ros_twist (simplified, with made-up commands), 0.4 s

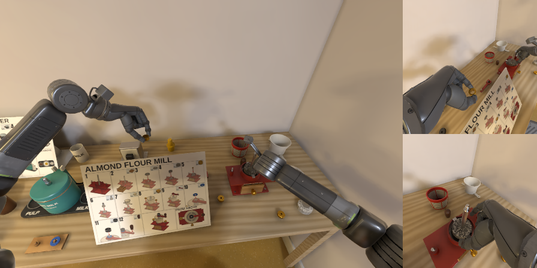R 583 -88 141, 27 32 -91, 77 -64 0, 44, tips 15 6 124, 15 88 125, 6 43 71, -10 41 61, -22 40 55. L 443 304 345, -6 -42 -91, -99 14 0, 7, tips 16 -30 124, 16 -60 126, 7 -45 63, -10 -43 56, -22 -42 51. Base. Camera 80 24 692, 75 19 -63, 24 -97 0

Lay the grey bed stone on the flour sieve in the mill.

right_twist: {linear: {x: -0.153, y: -0.138, z: 0.112}, angular: {x: -0.12, y: 0.04, z: 0.68}}
right_gripper: {position: 0.045}
right_thumb: {thumb_x: 0.000, thumb_y: 0.000, thumb_z: 0.000}
right_index: {index_x: 0.000, index_y: 0.000, index_z: 0.000}
right_middle: {middle_x: 0.000, middle_y: 0.001, middle_z: 0.004}
right_ring: {ring_x: 0.000, ring_y: 0.001, ring_z: 0.008}
right_little: {little_x: 0.000, little_y: 0.000, little_z: 0.005}
left_twist: {linear: {x: 0.115, y: -0.267, z: -0.040}, angular: {x: 0.01, y: -0.01, z: 0.16}}
left_gripper: {position: 0.000}
left_thumb: {thumb_x: 0.000, thumb_y: 0.000, thumb_z: 0.000}
left_index: {index_x: 0.000, index_y: 0.000, index_z: 0.000}
left_middle: {middle_x: 0.000, middle_y: 0.000, middle_z: 0.000}
left_ring: {ring_x: 0.000, ring_y: 0.000, ring_z: 0.000}
left_little: {little_x: 0.000, little_y: 0.000, little_z: 0.000}
cmd_vel: {linear: {x: 0.000, y: 0.000}, angular: {z: 0.000}}
